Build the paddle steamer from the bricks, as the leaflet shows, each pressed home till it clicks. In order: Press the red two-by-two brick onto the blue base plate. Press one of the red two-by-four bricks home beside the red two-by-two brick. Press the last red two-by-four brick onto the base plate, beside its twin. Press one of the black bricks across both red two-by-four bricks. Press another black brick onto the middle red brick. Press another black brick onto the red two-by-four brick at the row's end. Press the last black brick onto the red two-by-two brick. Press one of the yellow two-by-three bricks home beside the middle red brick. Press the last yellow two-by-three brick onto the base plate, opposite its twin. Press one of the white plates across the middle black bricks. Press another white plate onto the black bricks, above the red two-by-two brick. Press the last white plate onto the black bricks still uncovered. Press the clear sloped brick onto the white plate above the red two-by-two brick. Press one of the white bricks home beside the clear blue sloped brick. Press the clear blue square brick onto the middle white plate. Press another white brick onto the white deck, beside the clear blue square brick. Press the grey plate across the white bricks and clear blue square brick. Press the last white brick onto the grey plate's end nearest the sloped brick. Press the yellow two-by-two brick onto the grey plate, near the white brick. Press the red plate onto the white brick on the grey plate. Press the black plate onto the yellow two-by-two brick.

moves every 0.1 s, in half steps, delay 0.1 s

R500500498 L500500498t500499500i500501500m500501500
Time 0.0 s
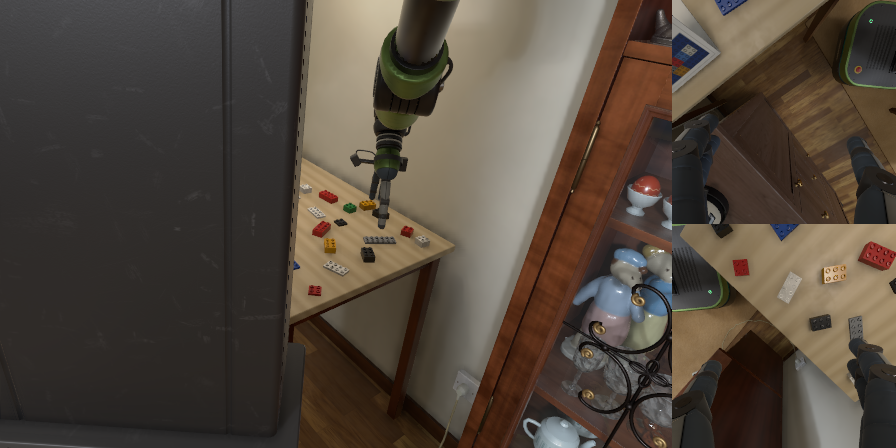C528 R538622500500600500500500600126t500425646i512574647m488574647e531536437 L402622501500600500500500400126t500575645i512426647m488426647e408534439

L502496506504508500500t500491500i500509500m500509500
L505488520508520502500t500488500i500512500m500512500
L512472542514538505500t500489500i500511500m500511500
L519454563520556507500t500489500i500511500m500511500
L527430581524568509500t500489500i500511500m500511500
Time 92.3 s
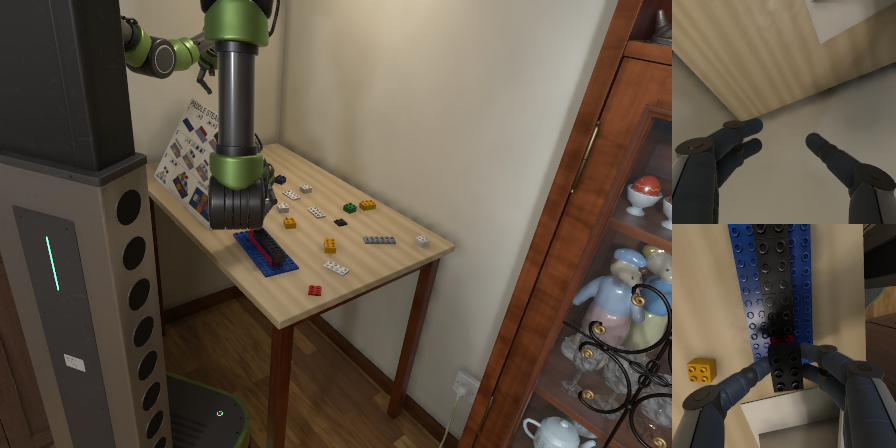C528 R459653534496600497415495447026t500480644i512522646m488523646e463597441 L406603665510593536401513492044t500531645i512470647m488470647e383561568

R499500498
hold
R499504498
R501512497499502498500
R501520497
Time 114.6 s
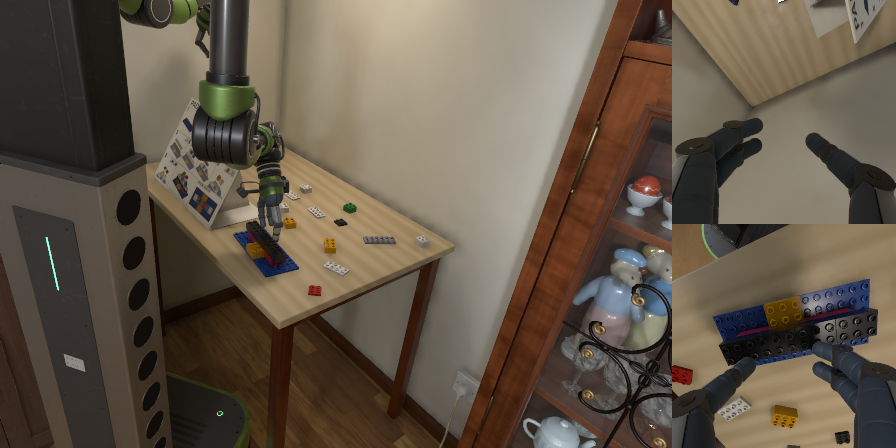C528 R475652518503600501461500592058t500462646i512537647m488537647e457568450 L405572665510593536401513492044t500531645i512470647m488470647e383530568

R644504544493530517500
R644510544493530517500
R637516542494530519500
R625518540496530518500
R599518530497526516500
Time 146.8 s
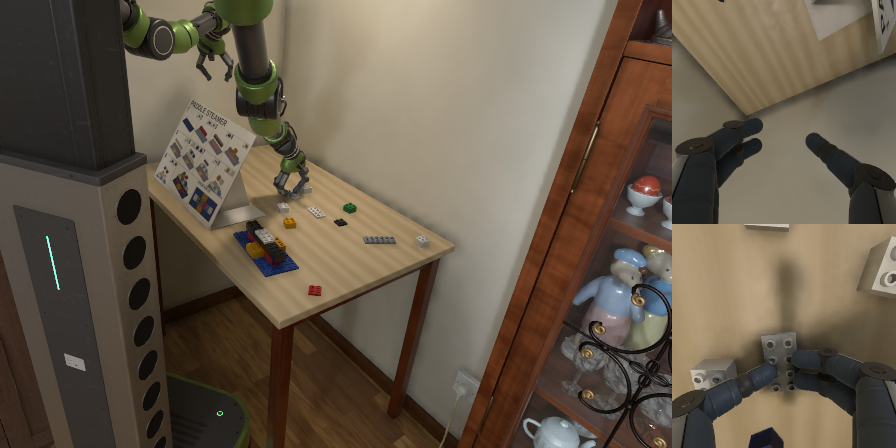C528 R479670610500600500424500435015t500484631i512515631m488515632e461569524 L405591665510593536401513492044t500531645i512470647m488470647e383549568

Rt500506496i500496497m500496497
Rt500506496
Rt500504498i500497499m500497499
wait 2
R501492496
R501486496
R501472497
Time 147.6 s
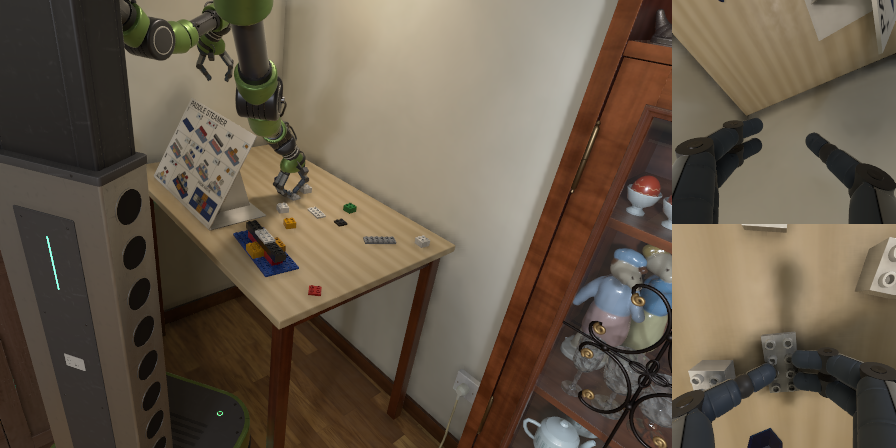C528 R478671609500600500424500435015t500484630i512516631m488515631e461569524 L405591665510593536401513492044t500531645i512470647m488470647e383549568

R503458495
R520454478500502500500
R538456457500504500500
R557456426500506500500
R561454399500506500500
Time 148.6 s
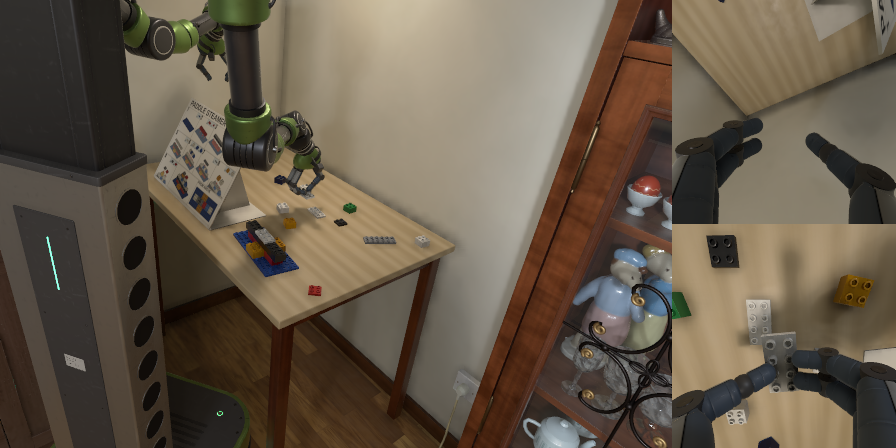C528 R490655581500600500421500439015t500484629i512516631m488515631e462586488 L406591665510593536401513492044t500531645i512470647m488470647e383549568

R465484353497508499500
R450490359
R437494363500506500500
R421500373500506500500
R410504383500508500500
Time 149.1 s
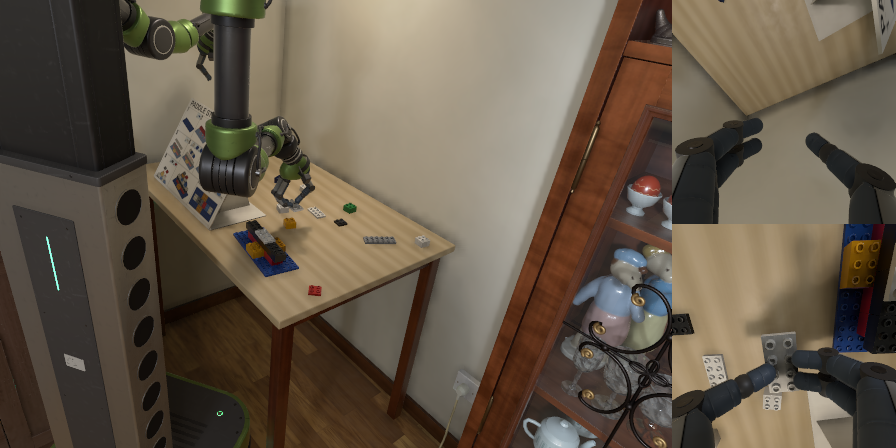C528 R482653552501600500418501443015t500484629i512516631m488515631e457588459 L405591665510593536401513492044t500531645i512470647m488470647e383549568

R399508401498508501500
R396510419498508501500
R411510444
R431510464
R458506483501502502500
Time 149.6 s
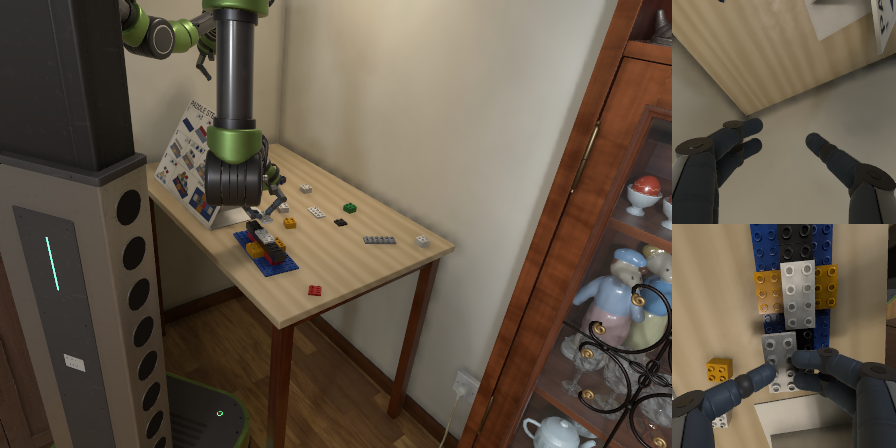C528 R463654535501600500415501447015t500484629i512516631m488515631e462585442 L405591665510593536401513492044t500531645i512470647m488470647e383549568

R478504491t500505497
Rt500504498i500497499m500497498
hold
hold
hold
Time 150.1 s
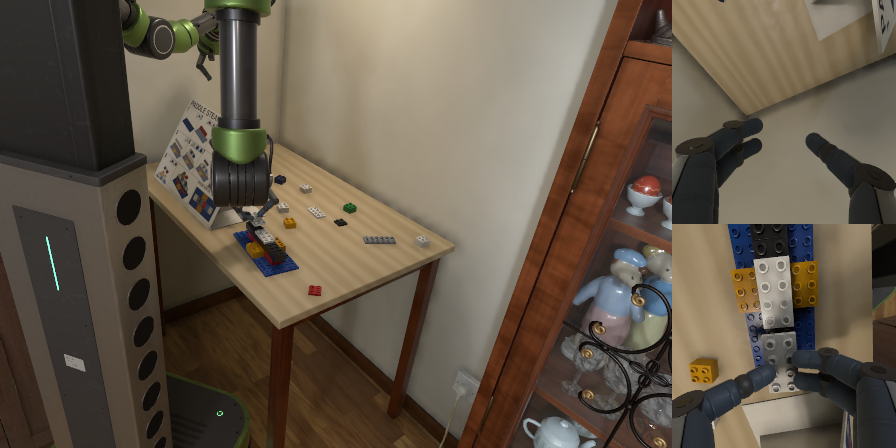C528 R459655533500600500415500448015t500484629i512516631m488516631e465585441 L406591665510593536401513493044t500531645i512470647m488470647e383549568

hold
hold
R498500501
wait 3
R497508499497500499500
R499514498
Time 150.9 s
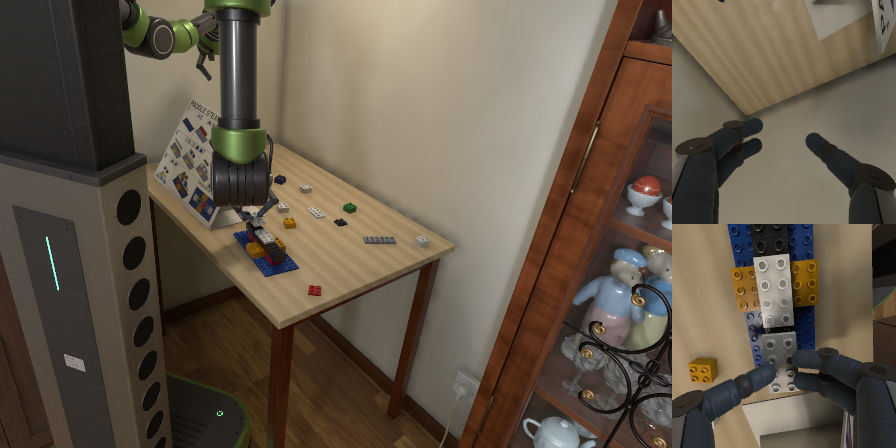C528 R459655534500600500415500448015t500484629i512516631m488516631e465585442 L405591665510593536401513492044t500531645i512470647m488470647e383549568

R499518498
R499514498
R501510496
hold
hold
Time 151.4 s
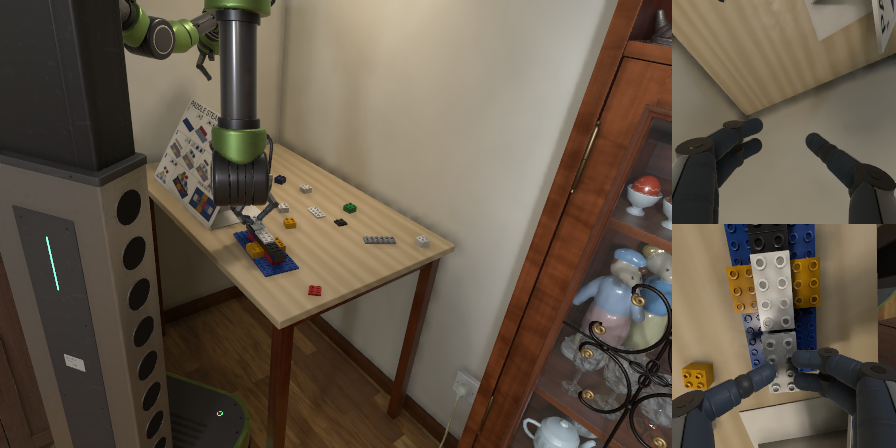C528 R459658534501600499415500448015t500484629i512516631m488516631e464585443 L405591665510593536401513492044t500531645i512470647m488470647e383549568

hold
R499502498
R499504498
R499504498
hold
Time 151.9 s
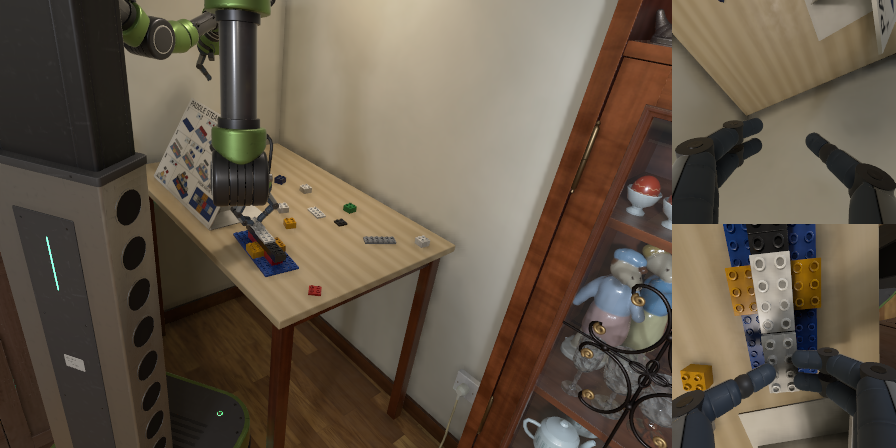C528 R459658533501600499415500448015t500484629i512516631m488516631e464585442 L405591665510593536401513492044t500531645i512470647m488470647e383549568

Ri500496498m500496499
Rt500505498
Rt500506497m500495498
hold
R499500498
R499498498
R499496496500498500500
Rt500505498m500496498
Rt500504498i500497498
hold
R501502497
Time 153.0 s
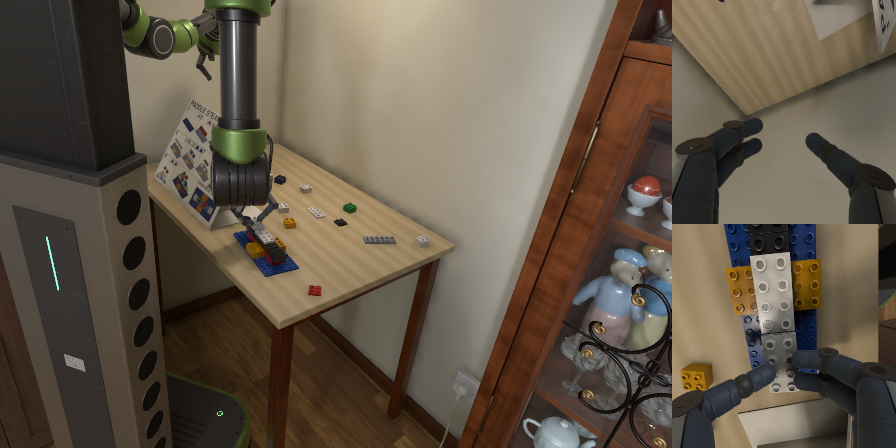C528 R459658533501600499415500447015t500484630i512515631m488516631e464585442 L406591665510593536401513492044t500531645i512470647m488470647e383549568

R501504497m500497499
hold
R499502498
hold
hold
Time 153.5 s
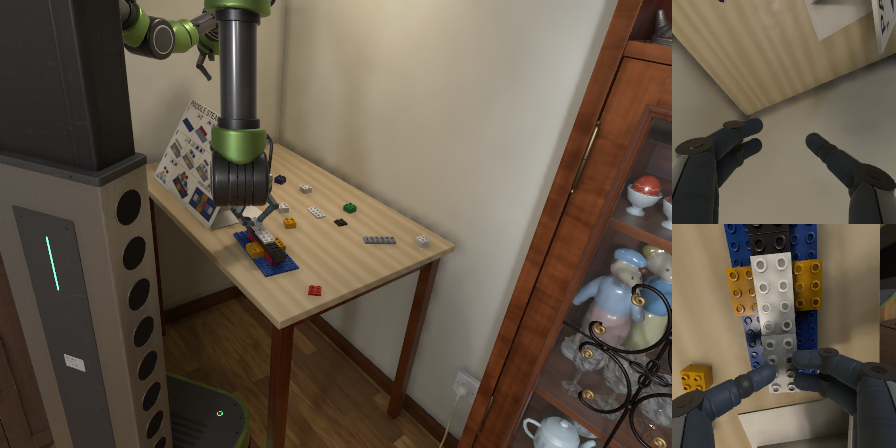C528 R459659533501600499415500447015t500484629i512516630m488516631e464585442 L405591665510593536401513492044t500531645i512470647m488470647e383549568

R499506498
R499510498i500496498m500496498
R499516496t500505497
R499522496m500495498
R499526496
R501528496m500496499
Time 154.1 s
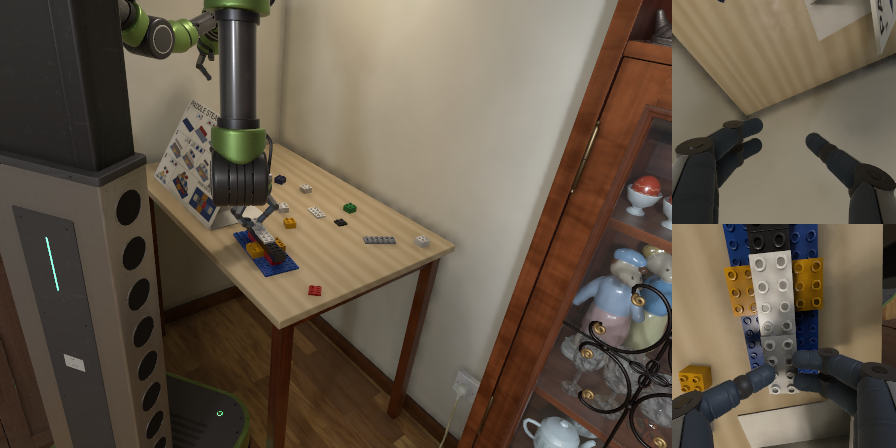C528 R459660533501600499415500447015t500483628i512515629m488515630e464585442 L405590665510593536401513493044t500531645i512470647m488470647e383549568

R501526496t500506498
R501526496
hold
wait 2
R499516496
R499508496
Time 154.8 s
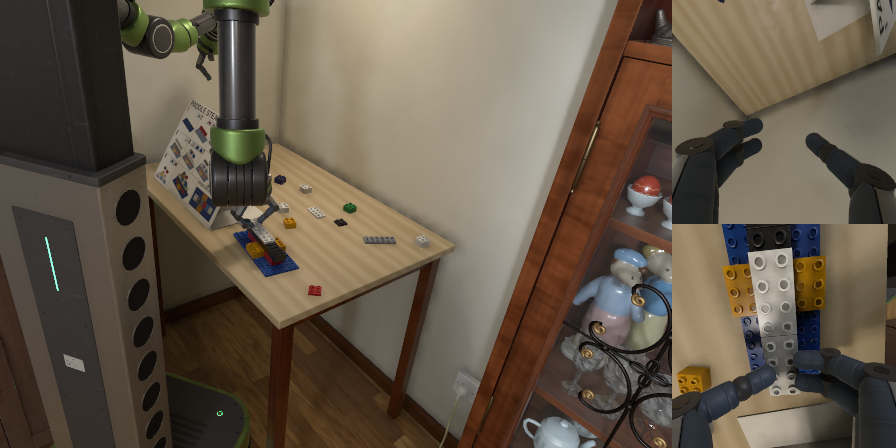C528 R459660533501600500415501447015t500484626i512517629m488516629e464585442 L405591665510593536401513493044t500531645i512470647m488470647e383549568

R499500496
R499494496t500504500i500496500m500496500
R497494499t500501499i500499499m500499499
Rt500499499i500501499m500501499
R499496498t500498499i500503499m500503499
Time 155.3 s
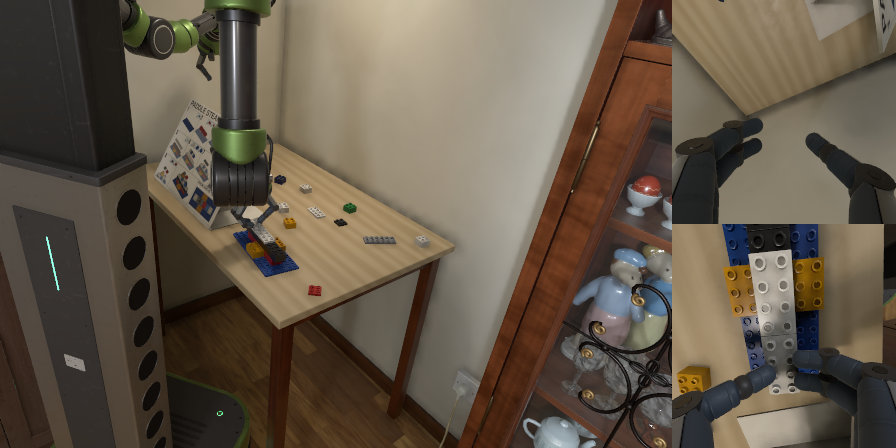C528 R459660533501600499415500447015t500484628i512516630m488516630e464585442 L405591665510593536401513492044t500531645i512470647m488470647e383549568

R499496498t500497499
Rt500497500i500503500m500503500
Rt500497502i500502501m500502501
Rt500497502i500502501m500502501
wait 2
R499494498t500499501
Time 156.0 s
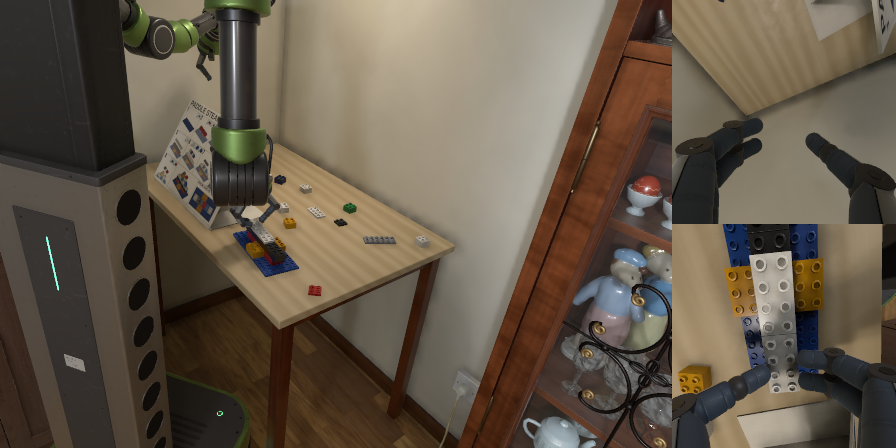C528 R459659533501600499415500447024t500479629i512520630m488520630e464585442 L406591665510593536401513492044t500531645i512470647m488470647e383549568

R499488498
R499474498
R503462501t500496500i500505500m500505500
R517456520499500498500t500491500i500510500m500510500
R538456544
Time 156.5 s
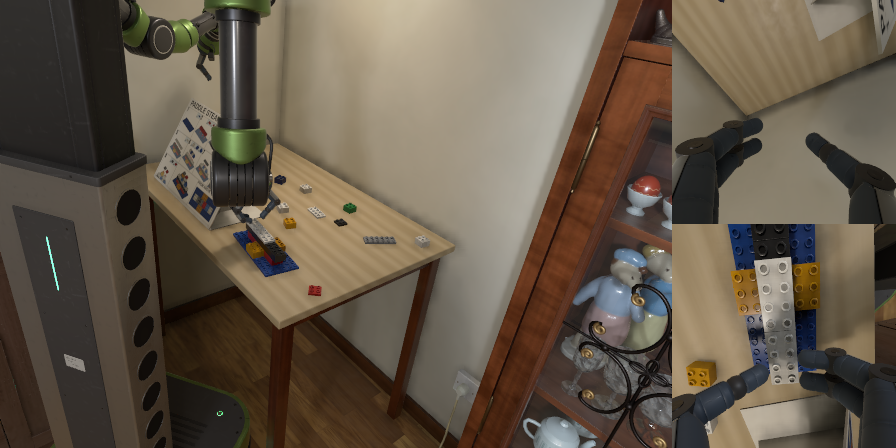C528 R460655533501600499415500447029t500476630i512522630m488522630e464585442 L405591665510593536401513492044t500531645i512470647m488470647e383549568

R564460571501498497500i500506500m500506500
R585466594501498497500
R597472605
R603478611501498496500
R604484613
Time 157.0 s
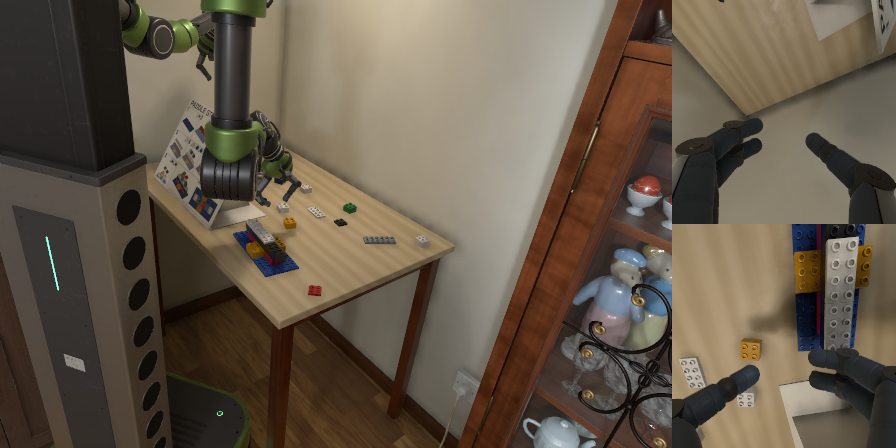C528 R474648549501600499416501446044t500469630i512530630m488530630e459587452 L405591665510593536401513492044t500531645i512470647m488470647e383549568

R604490613503498495500
R600498608
R592504598503498497500
R573510579
R553510558
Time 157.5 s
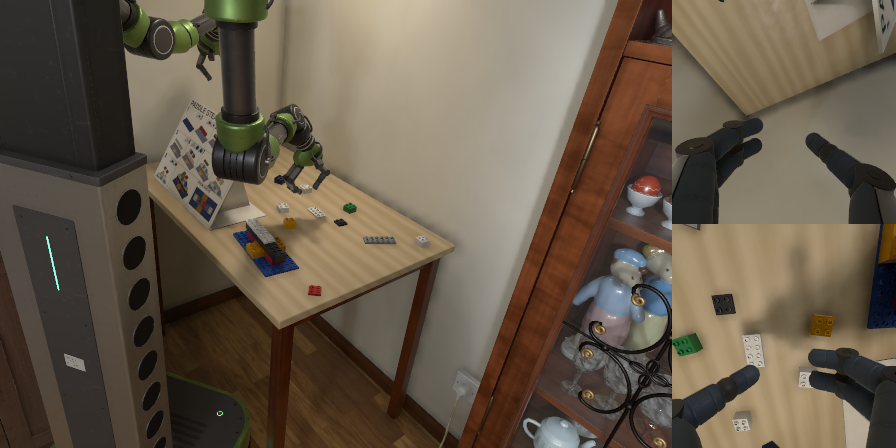C528 R494648571503600499417502445044t500469630i512530630m488530630e460588475 L406591665510593536401513493044t500531645i512470647m488470647e383549568

R530508532
R513502514501500497500
R503500503
hold
hold
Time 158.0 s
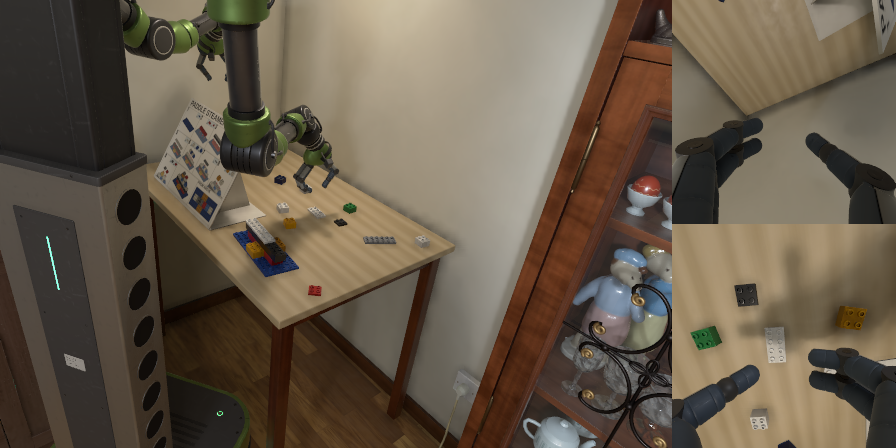C528 R499649577504600500417503445044t500469630i512530630m488530630e462587483 L406591665510593536401513493044t500531645i512470647m488470647e383549568

hold
R499496498 L499496498
R499486498e501488504 L499486498e501484504
R499476498e501478504 L499476496e501474504
R499474498e501474504 L499474496e501470504
hold
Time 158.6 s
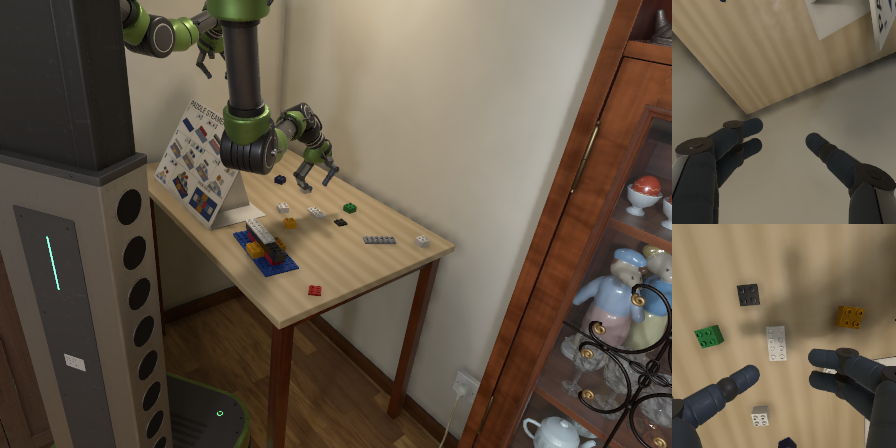C528 R499647577504600500417504445044t500469630i512530630m488530630e462586483 L406588665510593536401513493044t500531645i512470647m488470647e383548568

hold
hold
hold
hold
hold
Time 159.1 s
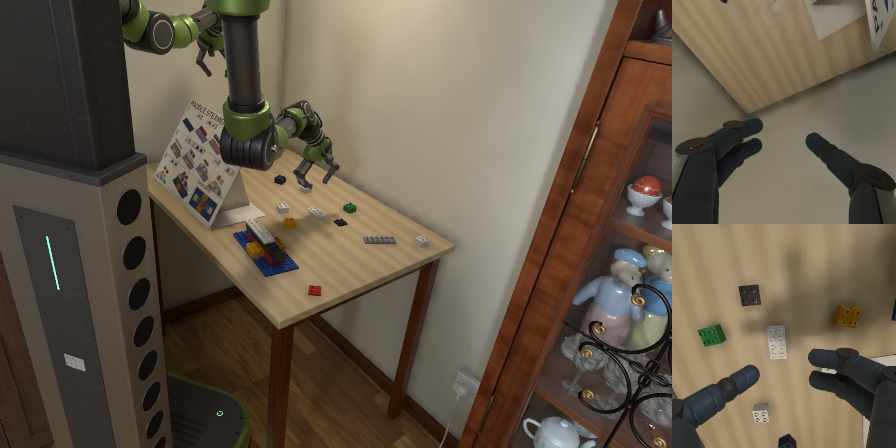C528 R499646577504600500417504445044t500469630i512530630m488530630e462584483 L406587665510593536401513492044t500531645i512470647m488470647e383546568

R501512504501500502500t500503500i500498500m500498500
R503530509501502504500t500505500i500495500m500495500
R506556519499502504500t500505500
R507572521500502506500t500505500i500495500m500495500
R507570521t500501500i500499500m500499500
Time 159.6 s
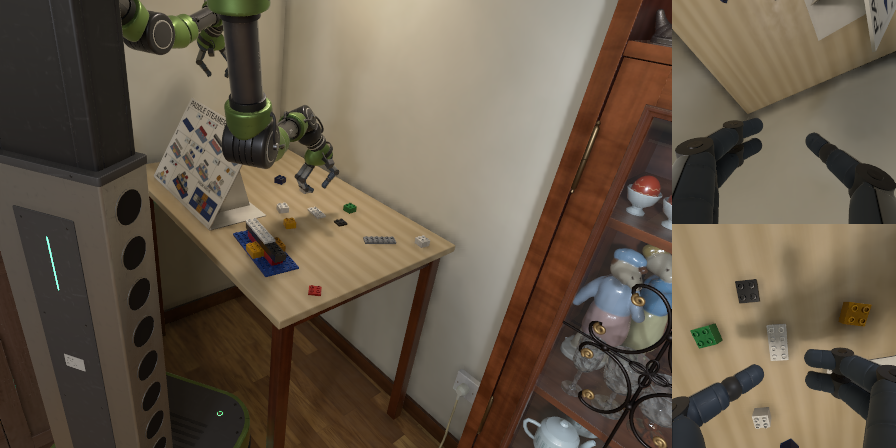C528 R500651579503600500416502445035t500474630i512526630m488526630e463583486 L406587665510593536401513492044t500531645i512470647m488470647e383546568

R507556515501502504500t500503499i500498500m500498500
R503532508t500501500i500499500m500499500
R501514502t500503499i500498500m500498500
Rt500501500i500499500m500499500
Rt500503499i500498500m500498500
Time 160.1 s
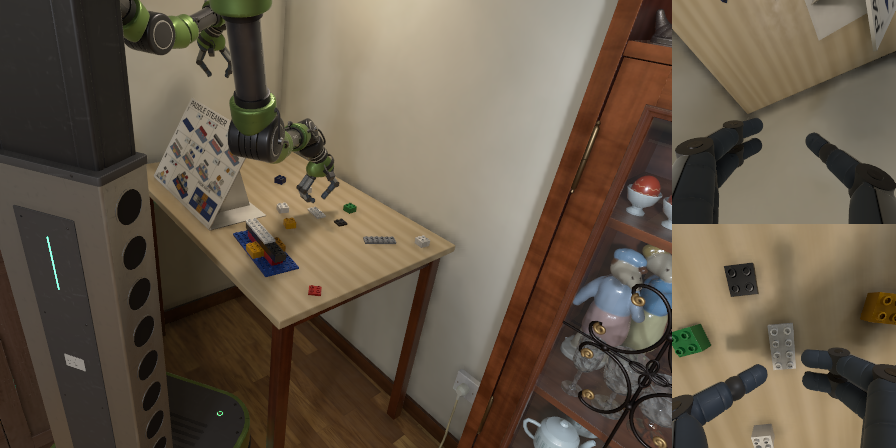C528 R501660582500600500416500446030t500477629i512523630m488523630e465582491 L406587665510593536401513493044t500531645i512470647m488470647e383546568

Rt500499500i500499500m500499500
hold
R499506498t500499500
R499520496t500503500i500499500m500499500
R499534496499502503500t500502501i500497501m500497501
R499542496t500500501i500500501m500500501
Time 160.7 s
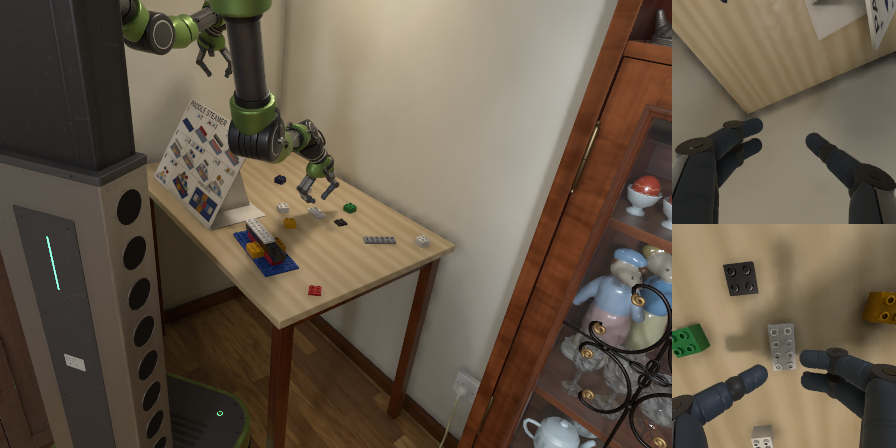C528 R501662582500600500416500446028t500477629i512522630m488522630e465581492 L406587665510593536401513492044t500531645i512470647m488470647e383546568

R499542498t500502499i500498499m500498499
R499536498500500500500t500502500i500497500m500497500
R499524498t500502499i500498499m500498499
R499516498t500503499i500497499m500497499
Rt500499500i500500501m500500501
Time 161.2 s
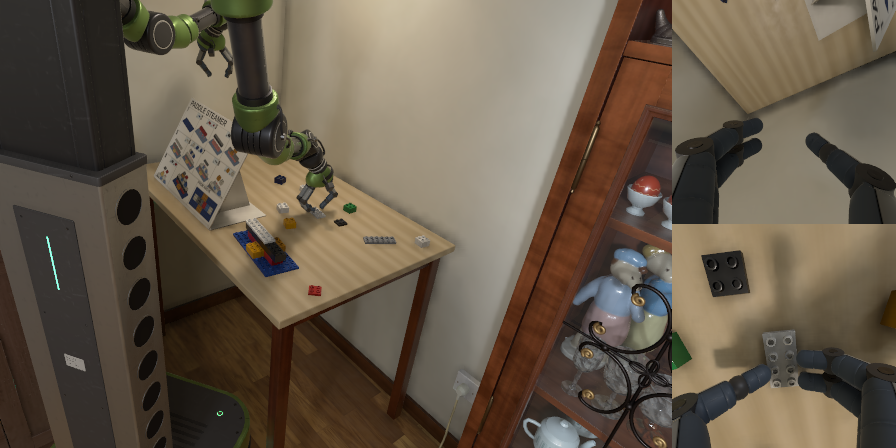C528 R501669582499600500415499447022t500480629i512519630m488519630e466580495 L406587665510593536401513492044t500531645i512470647m488470647e383546568

Rt500501500i500499500m500499500
Rt500503499i500498499m500498499
Rt500505498i500496498m500496498
Rt500504501i500496500m500495500
Rt500503502i500496501
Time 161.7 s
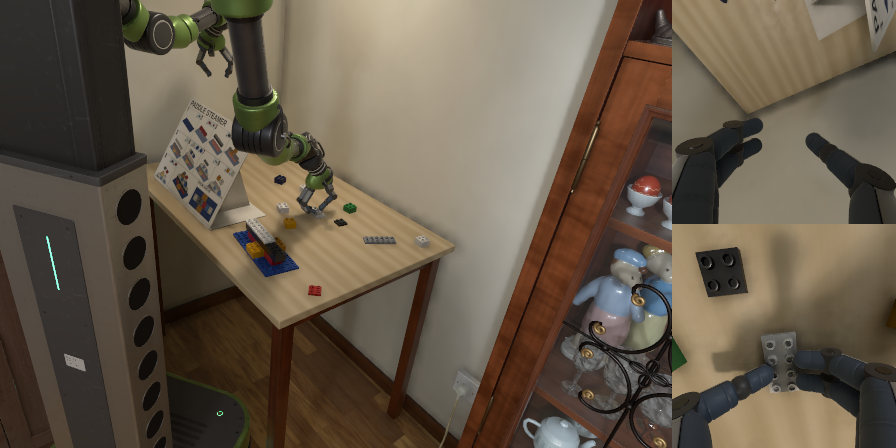C528 R501671582500600500415499447017t500483628i512517629m488517629e466580496 L406587665510593536401513492044t500531645i512470647m488470647e383546568

Rt500498501i500501501m500501501
Rt500501499i500500499m500500499
Rt500503497i500499499m500499499
Rt500506497i500496498m500496498
hold
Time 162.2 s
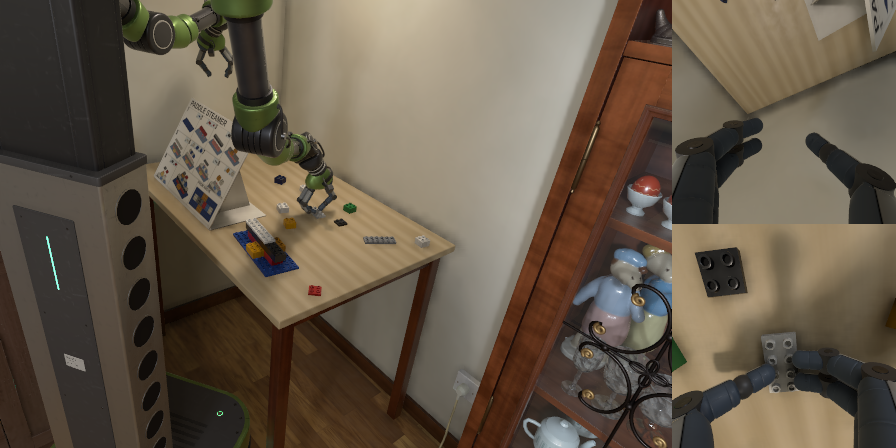C528 R501671582500600500415499447015t500484629i512516630m488516630e466580496 L406587665510593536401513492044t500531645i512470647m488470647e383546568

Rt500505498
hold
hold
Ri500496499m500496499
hold
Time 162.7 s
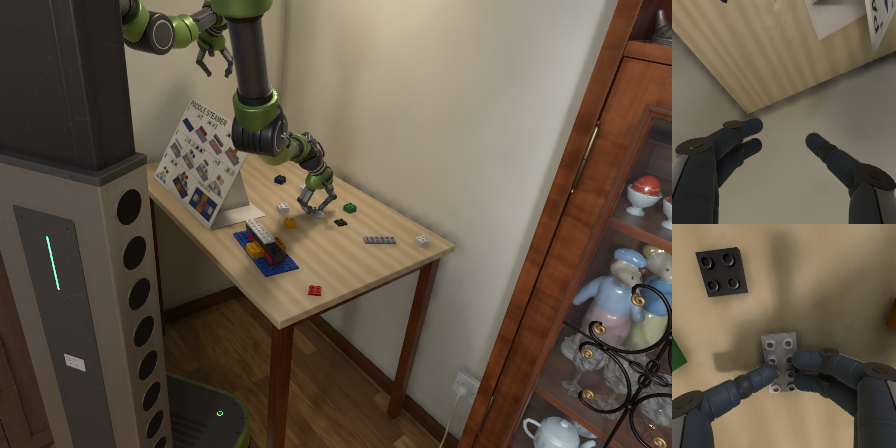C528 R501671582500600500415499447015t500484629i512516630m488516630e466580496 L406587665510593536401513493044t500531645i512470647m488470647e383546568

R499494498
R499488498
R499474498
R497460492
R490454472
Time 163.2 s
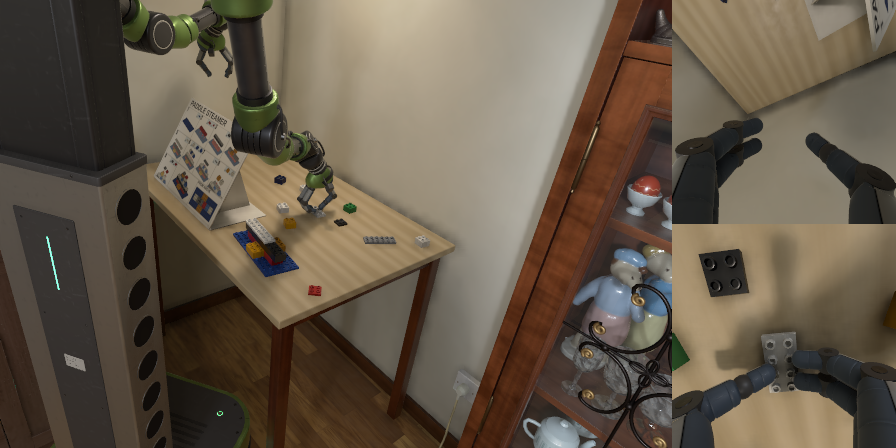C528 R501669582500600500415499447015t500484629i512516630m488516630e466580495 L406587665510593536401513492044t500531645i512470647m488470647e383546568

R481452443
R471454408
R463452384
R458454369
R455456361
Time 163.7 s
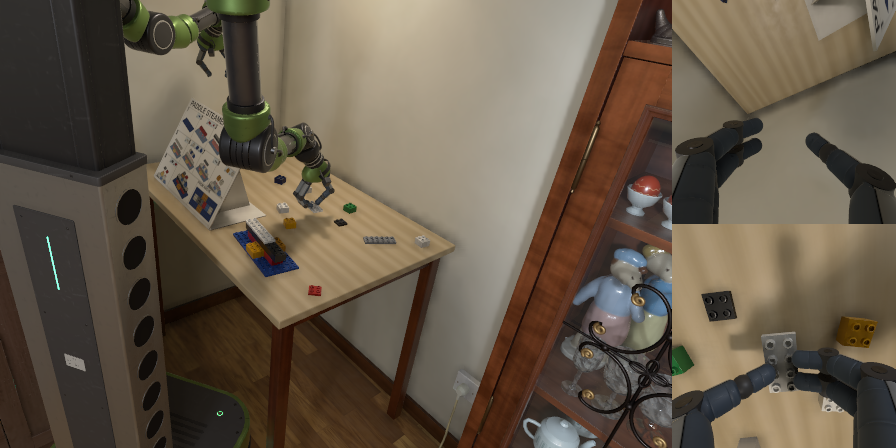C528 R497660570500600500415500447015t500484629i512516630m488516630e461584479 L406587665510593536401513493044t500531645i512470647m488470647e383546568

R454462359
R454466357
R454472357
R454476357498502501500
R453484355
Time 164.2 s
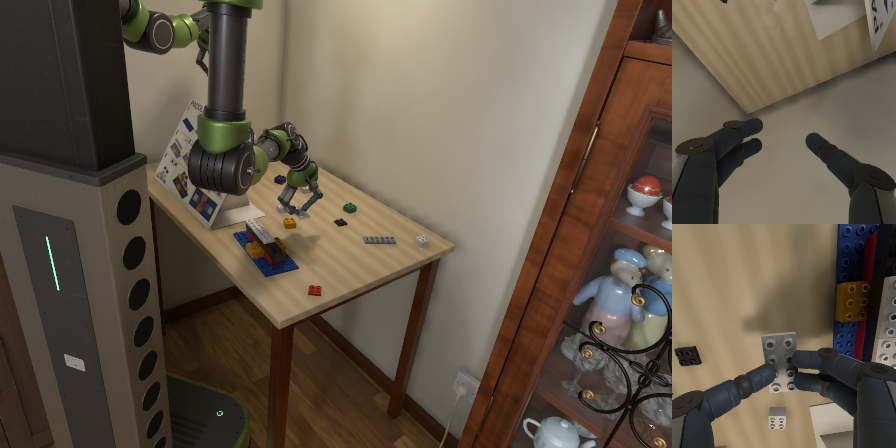C528 R488652542500600500415500447015t500484629i512516630m488516630e454583449 L406587665510593536401513492044t500531645i512470647m488470647e383546568

R456492357
R458504362
R460516374
R468522399
R476524428
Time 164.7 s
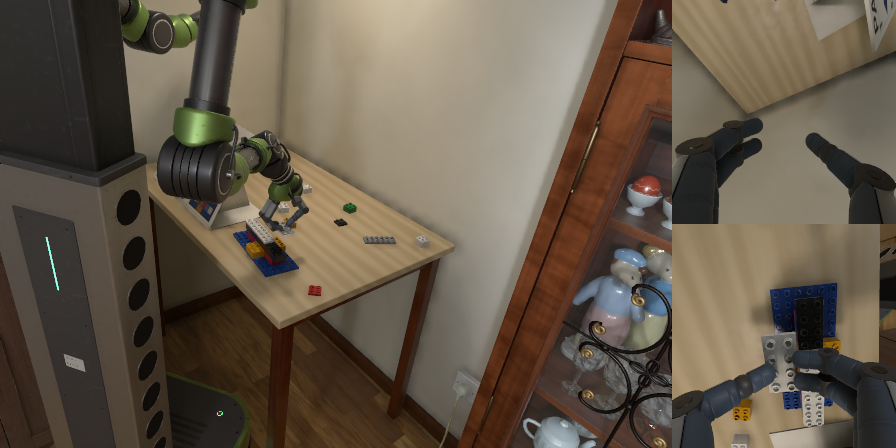C528 R479651514500600500415499447015t500484629i512516630m488516630e451574423 L406587665510593536401513492044t500531645i512470647m488470647e383546568

R486518458
hold
hold
hold
hold
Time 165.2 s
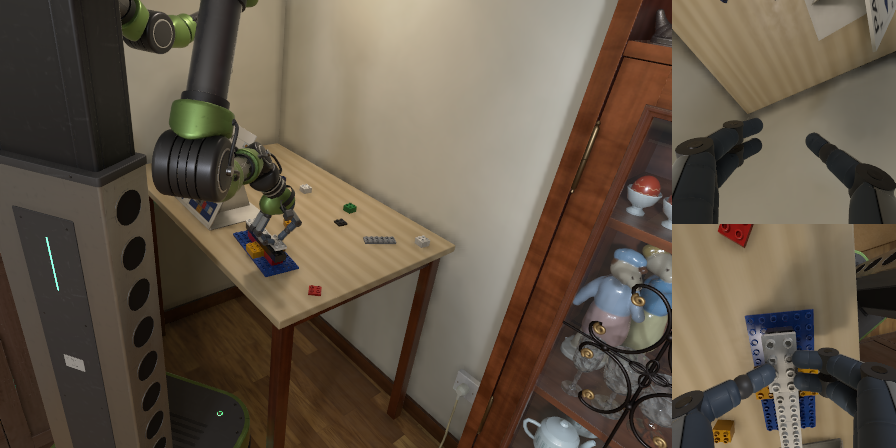C528 R476655505499600499415499447015t500484629i512516630m488516630e452570415 L406587665510593536401513492044t500531645i512470647m488470647e383546568

R499508498501500502500
R498516501
R498518501501498502500
R498514501
R498510501
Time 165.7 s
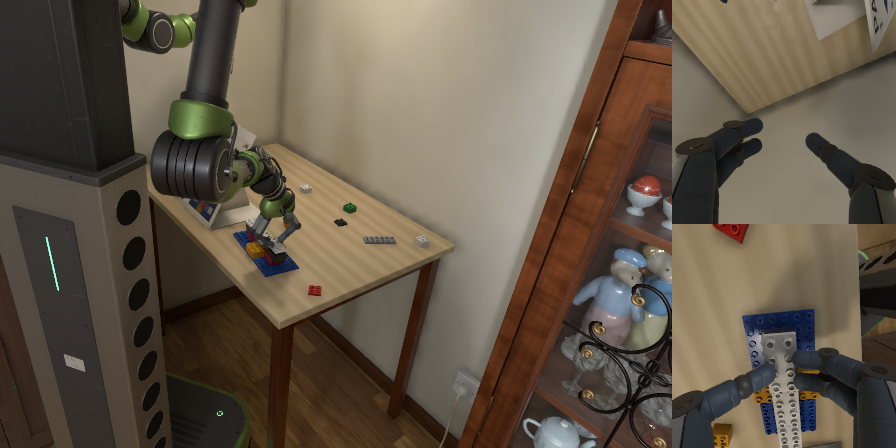C528 R476657505498600499415498447015t500484629i512516630m488516630e452570416 L406587665510593536401513492044t500531645i512470647m488470647e383546568

R497504503500500500500
hold
R498502501
R499504498
R499504498
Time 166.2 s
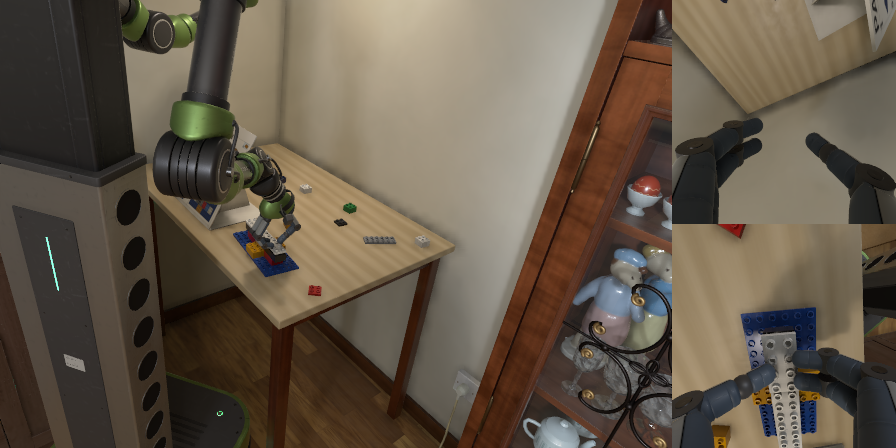C528 R476658506498600499415498447015t500484629i512516630m488516630e452571417 L406587665510593536401513492044t500531645i512470647m488470647e383546568

R499504498
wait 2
R499506498
R499512496
R499516496
R499520496
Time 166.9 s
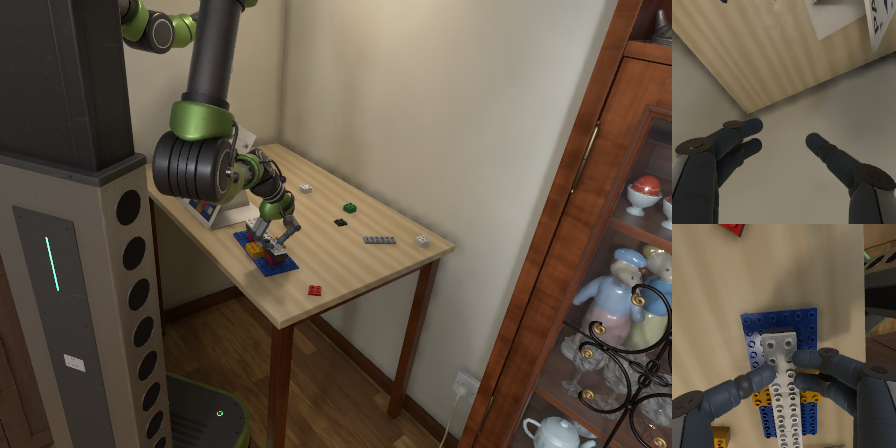C528 R476659506499600500415499447015t500484629i512516630m488516630e452571417 L405587665510593536401513492044t500531645i512470647m488470647e383546568

R499526496
R498528494
R498526494
R498526494
hold
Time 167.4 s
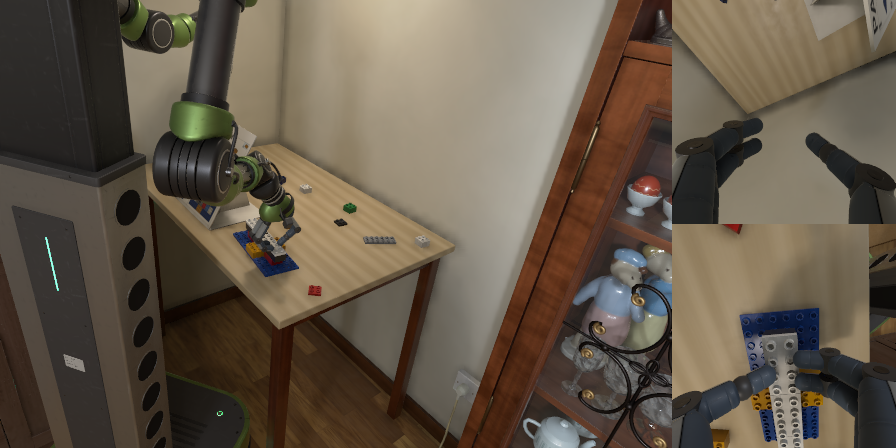C528 R476660506499600500415499447015t500484627i512516630m488516630e452571418 L405587665510593536401513493044t500531645i512470647m488470647e383545568

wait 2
R498516494
R498508494
R499500496
R499492496t500503500i500496499m500496499
Rt500501499i500499499m500499499
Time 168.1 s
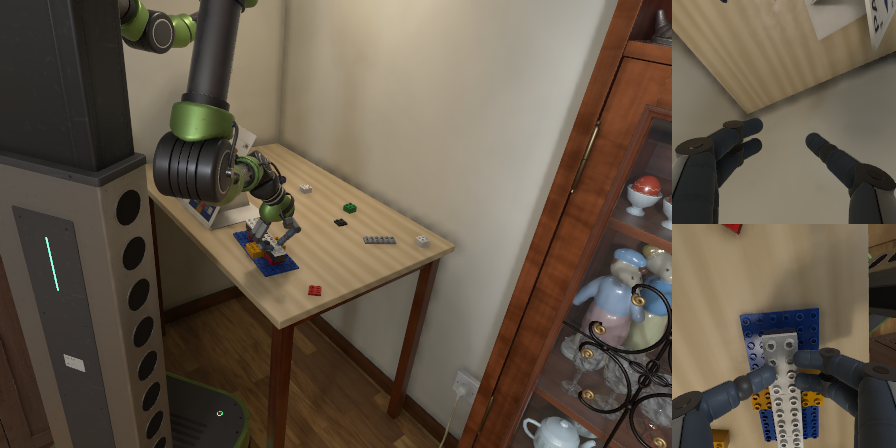C528 R476660506499600500415499447015t500484627i512516630m488516630e452571417 L405587665510593536401513492044t500531645i512470647m488470647e383546568

Rt500499499i500501499m500501499
Rt500498498i500503499m500503499
R497496499m500503500
Rt500497500i500503500m500503500
Rt500497502i500502501m500502501
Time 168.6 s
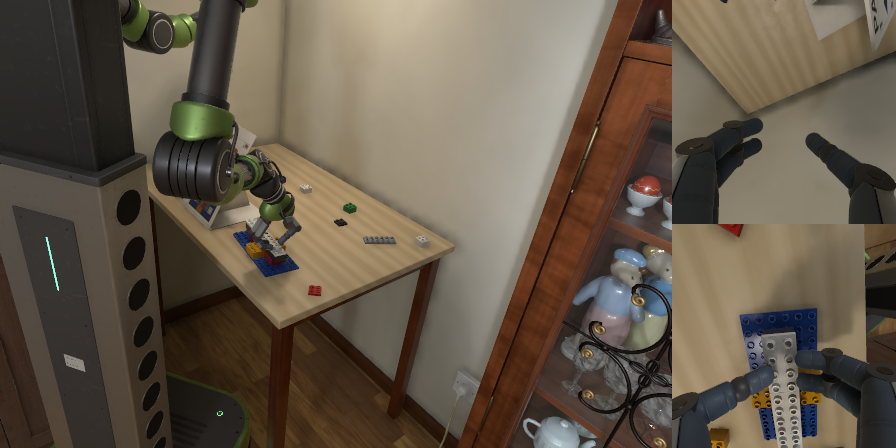C528 R476659506498600499415498447019t500482626i512518629m488518629e452571417 L406587665510593536401513493044t500531645i512470647m488470647e383546568

Rt500497503i500502501m500502501
Rt500497502
hold
Rt500499501
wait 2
R499494498
R499488498
R499474498
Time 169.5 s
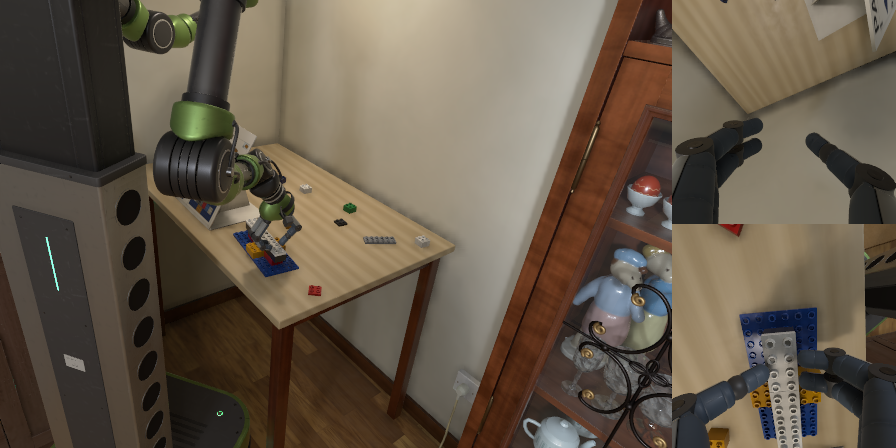C528 R476659506498600499415498447025t500478630i512520630m488520630e452571417 L406587665510593536401513492044t500531645i512470647m488470647e383546568

R501462502499502498500
R511448520501510496500
R525436542499518492500
R543424570499526490500
R555416589498530488500
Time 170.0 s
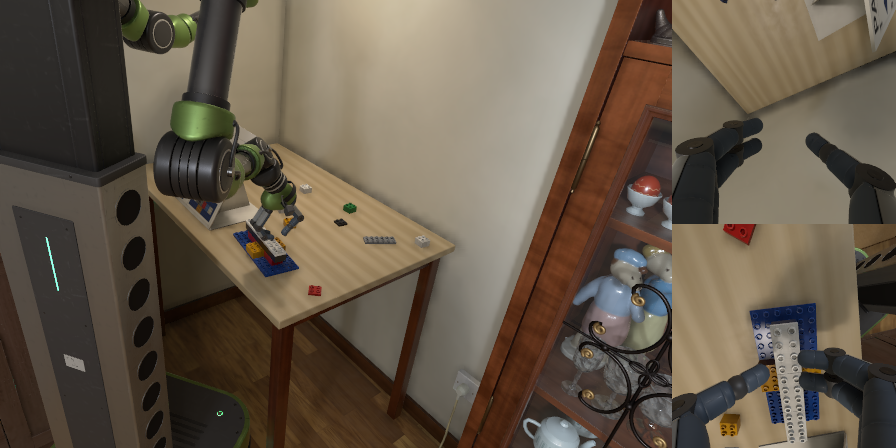C528 R478651508500600500413500450025t500478630i512520630m488520630e452571417 L406587665510593536401513492044t500531645i512470647m488470647e383546568

R561420600498530488500
R559430600497530486500
R552454584498528488500
R539474565499524490500
R524490538497516492500
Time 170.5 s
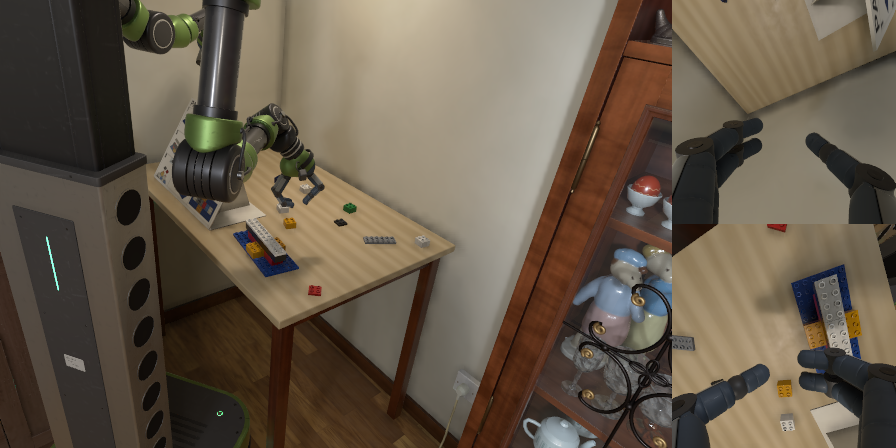C528 R489637527508600497405507469025t500478630i512520630m488520630e453580438 L406587665510593536401513492044t500531645i512470647m488470647e383546568

R510496518499508496500
hold
hold
hold
B500500498
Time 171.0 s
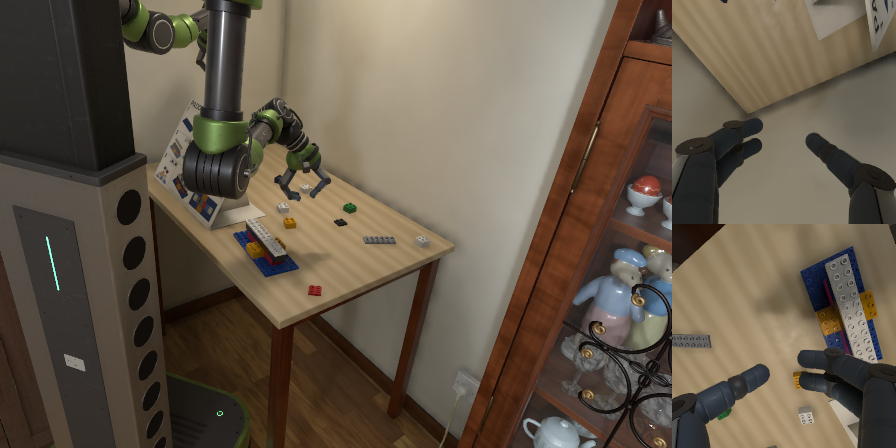C528 R492636532511599496403509476025t500478630i512520630m488520630e454582445 L406587665510593536401513493044t500531645i512470647m488470647e383546568

B500500493
B500500485
B500500476
B500500467
B500500460
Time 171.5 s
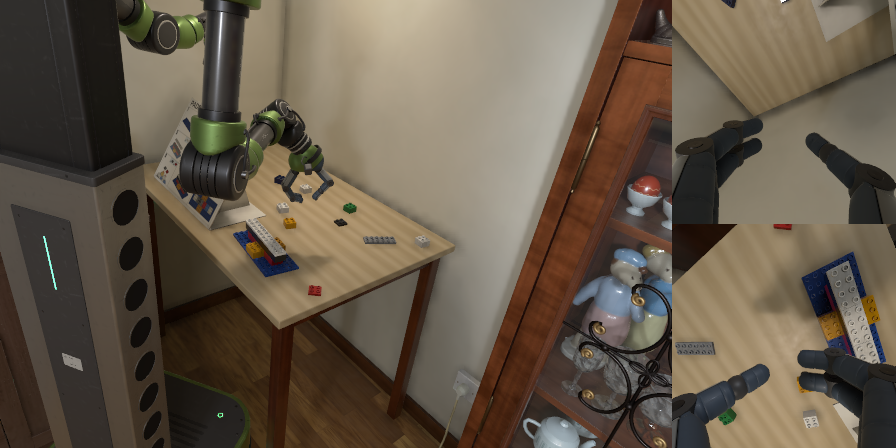C528 R495636528511599495403510479025t500478630i512520630m488520630e454582443 L413587665511593535401513496044t500531645i512470647m488470647e387546568

B500500453
B500500446
B500500439
B500500433
B500500428
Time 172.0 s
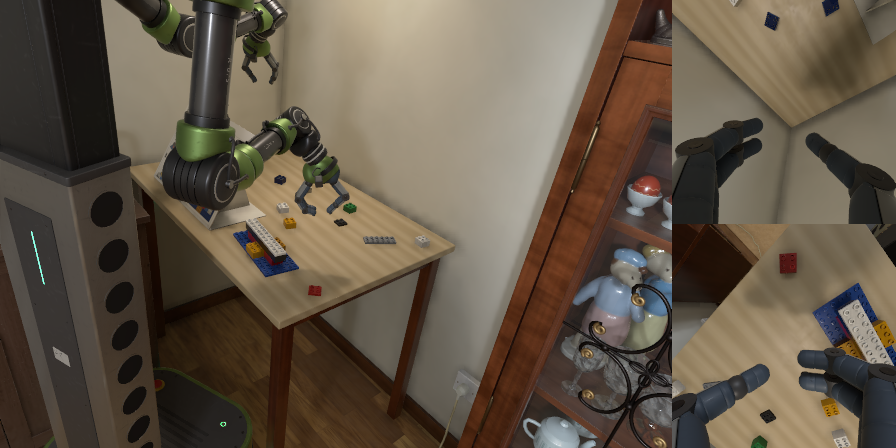C528 R505636510510599493400509497025t500478630i512520630m488520630e449582433 L450587659517593533402513514044t500531645i512470647m488470647e407546569

B500500424
B500500421
B500500418
B500500416
B500500415
